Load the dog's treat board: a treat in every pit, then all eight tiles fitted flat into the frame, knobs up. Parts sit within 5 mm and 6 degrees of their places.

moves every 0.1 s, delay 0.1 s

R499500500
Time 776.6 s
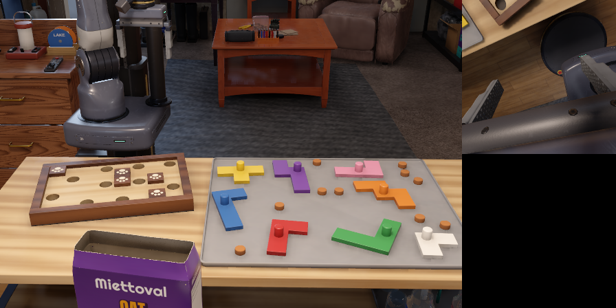C526 R444610602500600500401500513110e394542671

B500502500
B500508501
B501516502
B501525502
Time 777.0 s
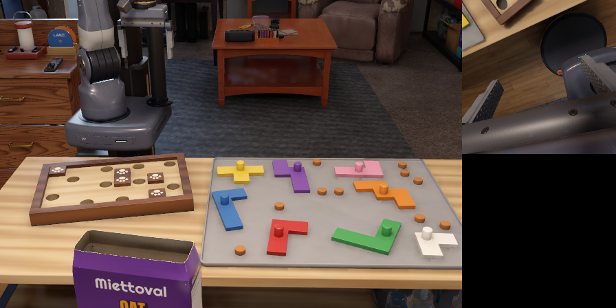C526 R447610602500600500401500513110e398542671

B501533503
B502540504
B502546505
B502551505
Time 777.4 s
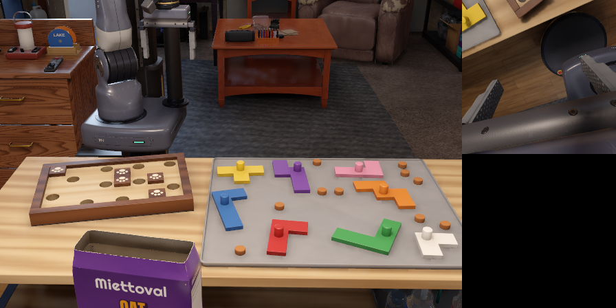C526 R465610599500600500401500511110e415542668

B502557506
B502561506
B502566506
B503568507
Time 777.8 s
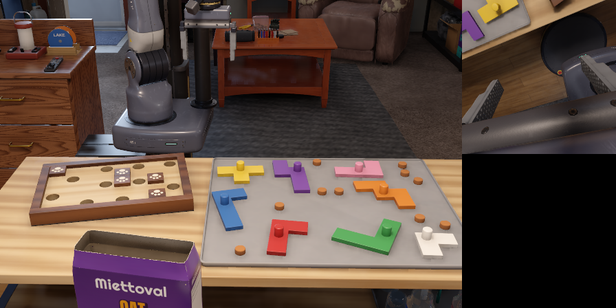C526 R493610597500600500400500510110e441542664

B503570507
B503571507
B502570507
B502569507
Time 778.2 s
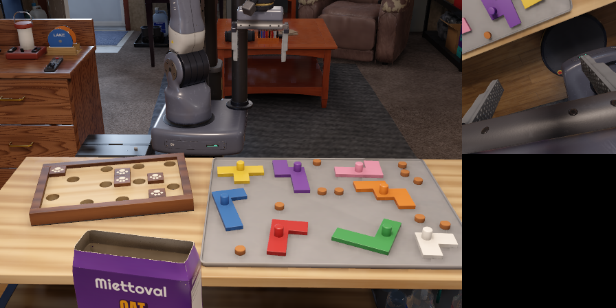C526 R526610594500600500400500507110e472542660

B502567507
B503565507
B503561506
B502555505
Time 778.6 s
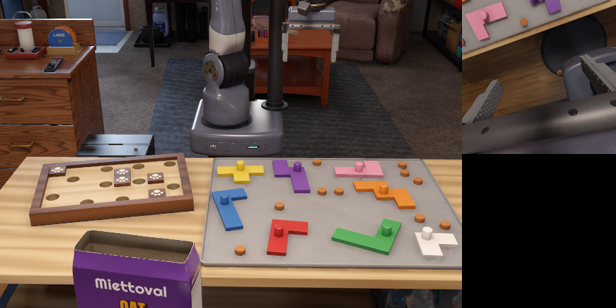C526 R556610592500600500400500505110e501542657

B501549505
R498499501 B501543505
B502536504
B502529503
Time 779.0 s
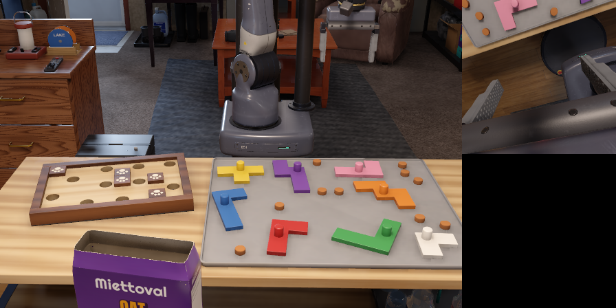C526 R576610591500600500400500504110e520542656

B501522502
B500514501
B500506500
hold
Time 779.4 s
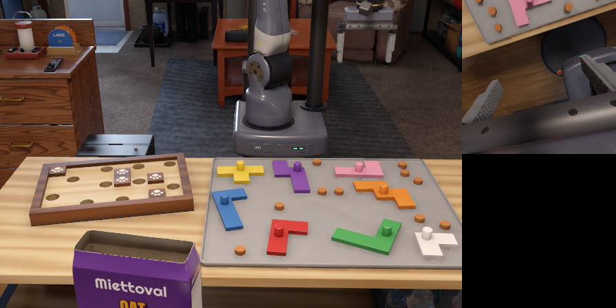C526 R583610591500600500400500504110e527542655

hold
hold
hold
R502506498500500500460
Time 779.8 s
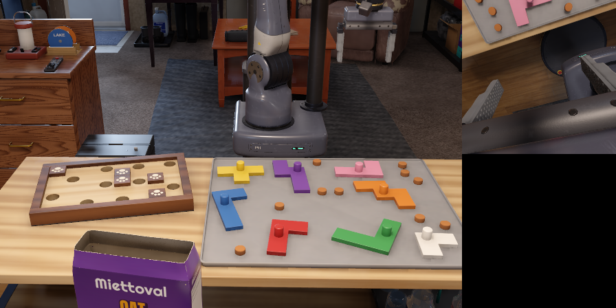C526 R583610591500600500400500504110e527542655

R507514495500500500460
R514527491500500500460
R520539487500500500460
R524546484500500500460
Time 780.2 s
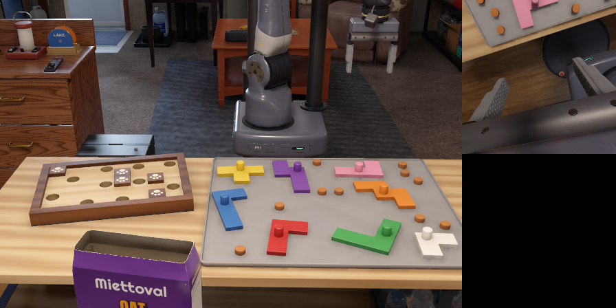C526 R589621587500600500400500504082e533542648

R526548483500500500460
R527551483500500499463
R526550483500500499500
R525549483
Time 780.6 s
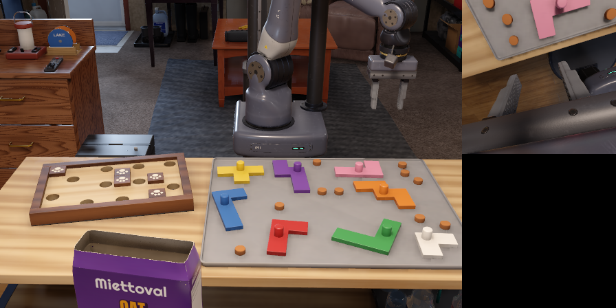C526 R601643580499600501400499504046e547546634

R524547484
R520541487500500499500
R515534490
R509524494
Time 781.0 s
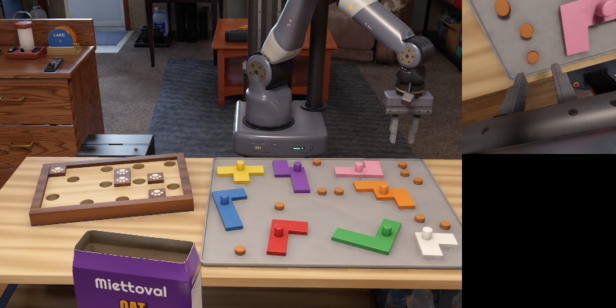C526 R610662574500600501400500504036e560554623

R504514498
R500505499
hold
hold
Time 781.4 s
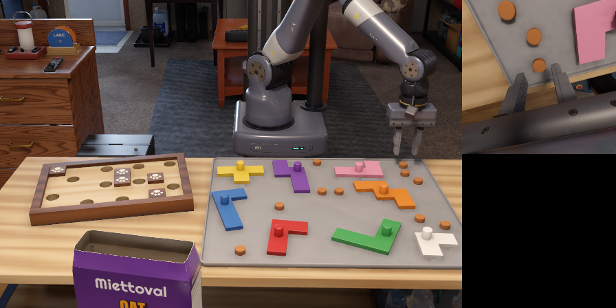C526 R611666573500600501400500504036e562556621

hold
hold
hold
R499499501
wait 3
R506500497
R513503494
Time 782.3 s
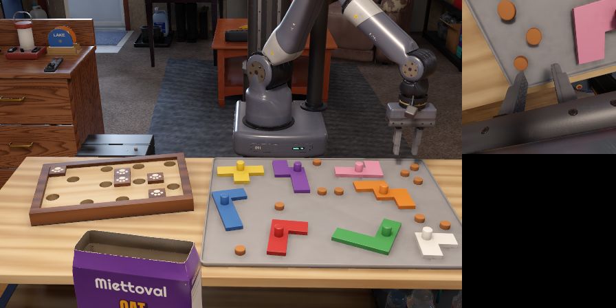C526 R611666573500600501400500504036e563556620

R514511494
R512518495
R506517497
R502513499
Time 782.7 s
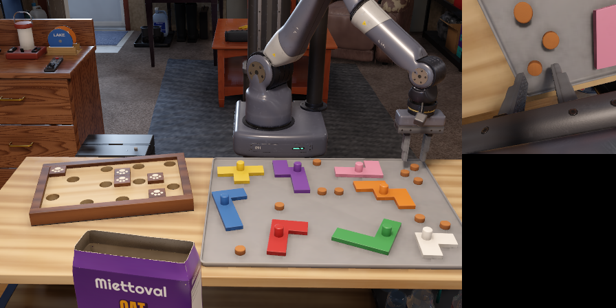C526 R617672571500600501400500504036e568561616

R499507501
hold
hold
R499499500499500500483
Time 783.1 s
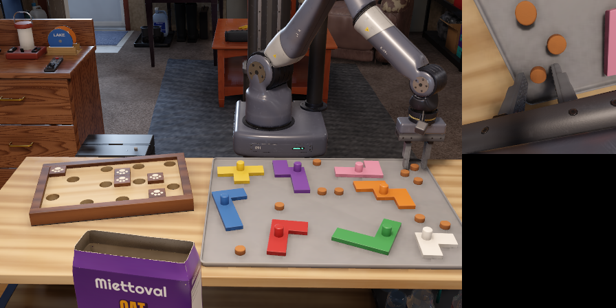C526 R617675571500600501400500504036e569562616

hold
hold
hold
hold
